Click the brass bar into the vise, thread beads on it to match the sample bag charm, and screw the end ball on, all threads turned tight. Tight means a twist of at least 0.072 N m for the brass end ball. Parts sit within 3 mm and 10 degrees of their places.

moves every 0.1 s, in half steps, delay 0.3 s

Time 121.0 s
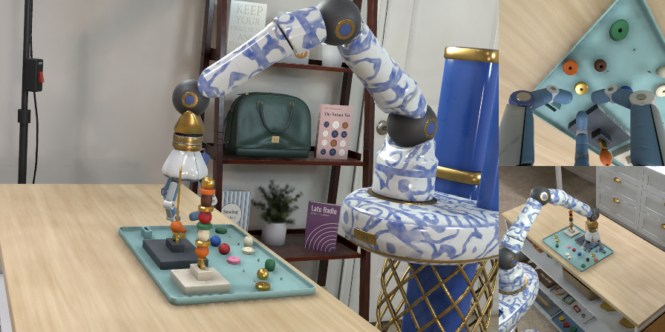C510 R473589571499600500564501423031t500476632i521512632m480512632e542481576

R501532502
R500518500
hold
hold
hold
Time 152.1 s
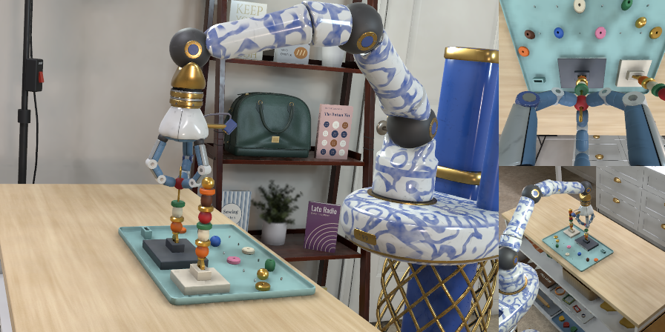C510 R474566540500600500489500401016t500483632i513508632m486509632e550484564

hold
hold
R500498500t500502499i497499499m503498498
R500494500t500501500i499500500m501500500
R500482500t500499500i501500500m499500500
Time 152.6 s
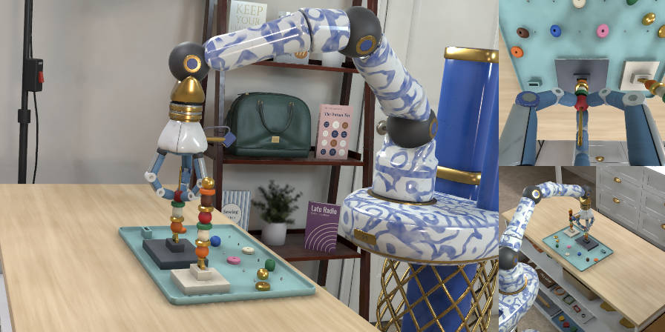C510 R474570540500600500489500401016t500483632i513508632m486509632e550486563

R500464500500498500500t500498500i502501500m499501500
R500434500500492500500t500497499i502501499m498501499
R504410498500486500500t500497499i503502499m498502499
R519406488500480500500t500496500i505503500m495503500
R539420471499476498500t500497501
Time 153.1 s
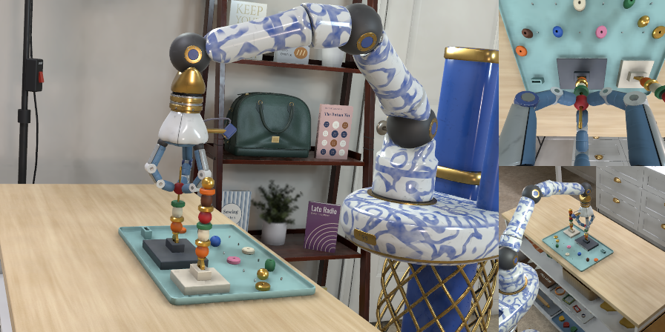C510 R474565540500600500490500401020t500481632i515509633m485509633e550485563

R563450452501474497500m497501501e547472492
R582484441502472499500e558474482
R589508433500470500500m499500500e562476485
R588518435500470500500e556482487
R584534440502470499500e546490485
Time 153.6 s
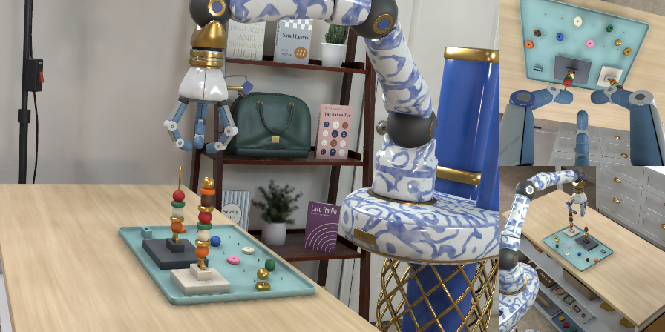C510 R484546533500600500511500401030t500477632i520512632m480512633e557477566

R579552440501470497500e538498483
R568570448499470498500e529508478
R557584458500470500500
R543596469500472500500
R528600479500474500500
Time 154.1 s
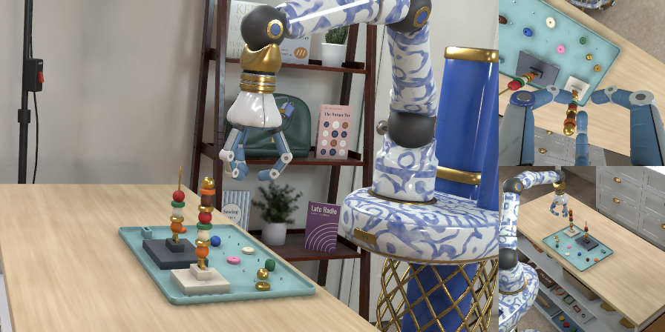C510 R507555516500600500538500408031t500477632i520512632m480512632e571473562

R512600489499478498500
R504590496497482499500
R502562499498490501500e493524481
R501538502
R501518502
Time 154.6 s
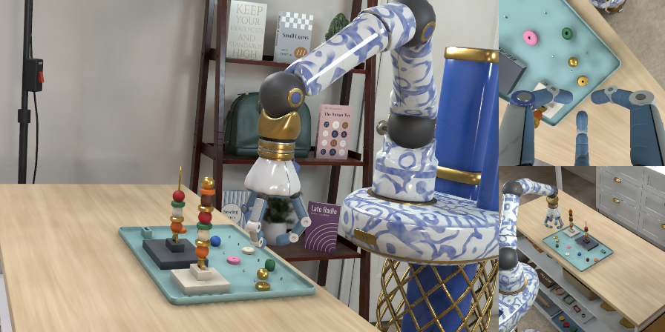C510 R515581510500600500559500419031t500477632i520512632m480512632e572479555

R500504500
hold
hold
hold
R500512500
R503524501
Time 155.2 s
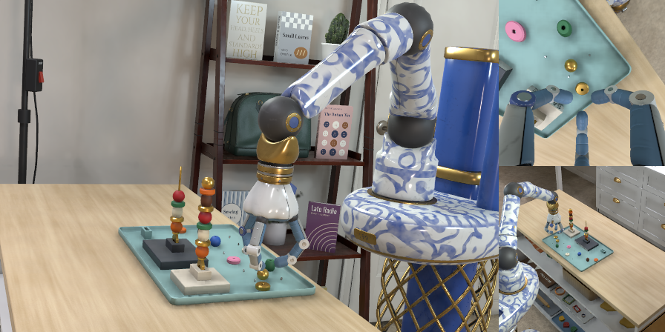C510 R516588510500600500561500421031t500477632i520512632m480512632e571483552

R503536501
R501540502
R500530500
R500518500
R500506500
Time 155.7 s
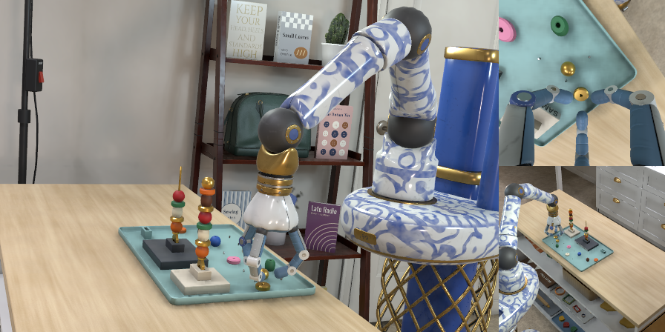C510 R516594510500600500561500421031t500477632i520512632m480512632e570485551

R500502500
hold
hold
Rt500503500i498499500m502498500
Rt500505500i496498500m504497500
hold
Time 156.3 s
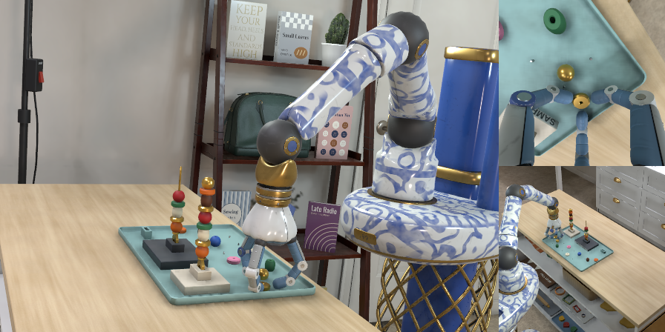C510 R516598510500600500561500421031t500477632i520512632m480512632e569488550

Rt500504500i496498500m504498500
Rt500503500i496497500m504498500
Rt500503500i496497500m504498500
Rt500499500i500499500m501500500
Rt500502498i496498497m504498497
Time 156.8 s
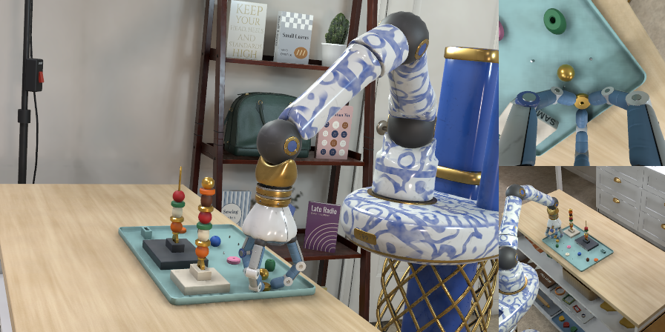C510 R516598510500600500561500421021t500482633i516510632m484509633e569488550

R500500500m505497496
R500492500t500504498i494497497m505497497
R500478500i494497497m506497497
R501452502500504500500t500505497i493497496m507496496
R501428502500508500500i493496495m508496495
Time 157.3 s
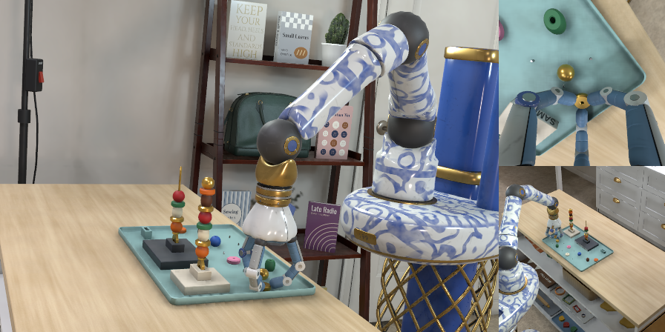C510 R516598510500600500561500421019t500482633i515509632m485509633e569488550

R500408500500514500500t500506496i492496495m509495494e524464521
R498394501500522500500t500507496i491495494e527464522
R498388501500526500500m510494494e522464525
R492390506502528499500e513466525
R479394515502530499500e503474523
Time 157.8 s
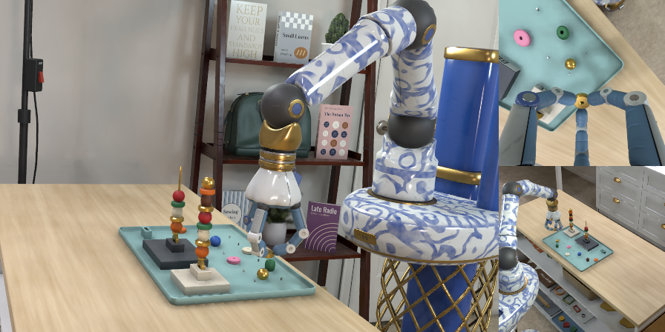C510 R516580510500600500554500416019t500482633i515509633m485509633e572481554

R464402527500532500500e494480523
R445420541499532498500e479490520
R429440554499532498500
R417462562502532499500
R414476564502532499500
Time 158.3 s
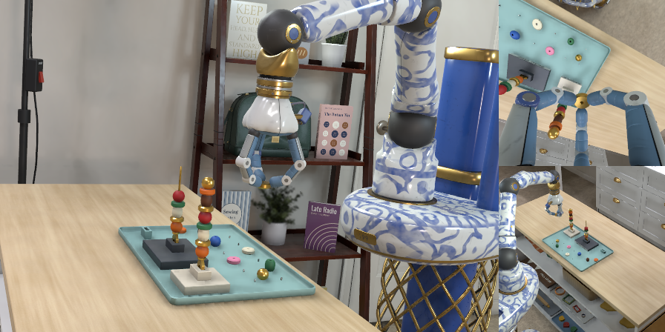C510 R510552514499600500530500404019t500482633i515509633m485508633e575472561

R410486566500530500500
R410496566501528502500
R419502561501524502500
R431506550500518500500
R453512535498510501500e466524504
